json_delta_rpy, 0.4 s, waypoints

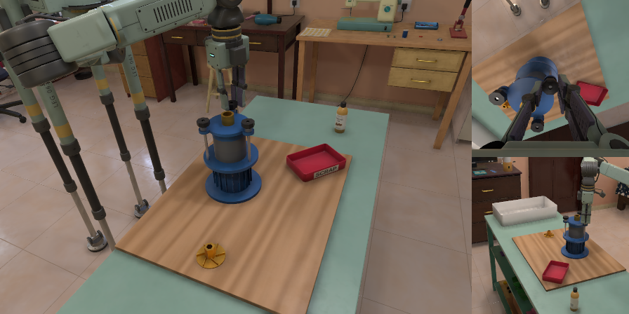R 608 100 233, 0 0 -100, 21 98 0, 27. Base. Camera 1096 -421 572, -56 59 -58, 76 65 -6

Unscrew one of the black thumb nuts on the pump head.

{"arm": {"position": {"x": -0.2, "y": 0.7, "z": -0.3}, "rotation": {"roll": 0.0, "pitch": 0.0, "yaw": 52.5}, "grip": 0.00}, "base": {"forward": 0.1, "left": 0.4, "turn_left": 0.0}}
